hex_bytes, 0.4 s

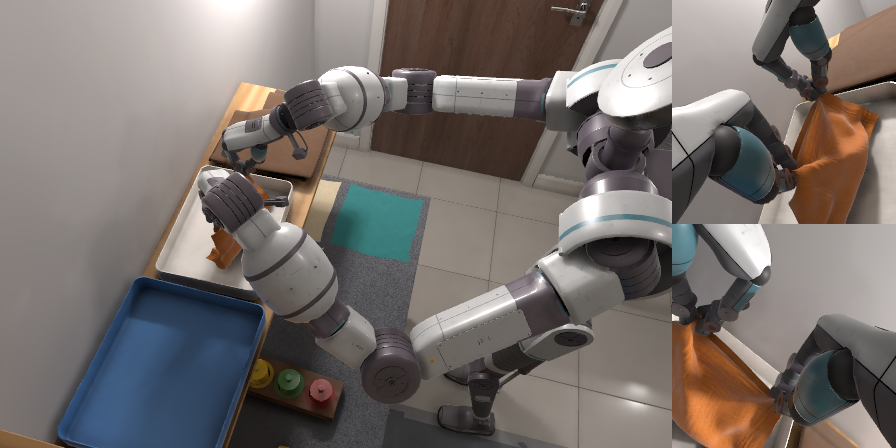R -178 1033 880, -17 98 4, -98 -18 6, 0, tips 20 48 153, 30 60 154, 6 59 153. L -216 1027 742, -18 98 4, 40 11 -91, 0, tips 21 -47 153, 30 -63 155, 6 -60 154. Base. Camera 1522, 3 82 58, 100 -4 0

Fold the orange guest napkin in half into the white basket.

7AF8496226FE7E0803FF98008008008008008008008008007CA7AB5F789E72879DFFF800800800800800800800800800800800800
